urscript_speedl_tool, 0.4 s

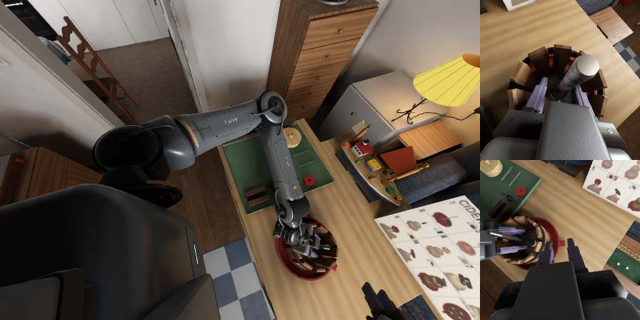R 384 576 -139, 26 79 56, 90 0 -43, 30. L 281 689 -25, 62 74 -25, -38 0 -93, 49. Base. Camera 824, 0 90 44, 100 0 0

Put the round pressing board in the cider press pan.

speedl(in_tool([0.000, 0.000, 0.000, 0.00, 0.00, 0.00]), a=5) # right
rq_move(174) # right
speedl(in_tool([0.006, 0.001, -0.020, 0.00, 0.00, 0.00]), a=5) # left
rq_move(122) # left
set_base([0.000, 0.000, 0.000])
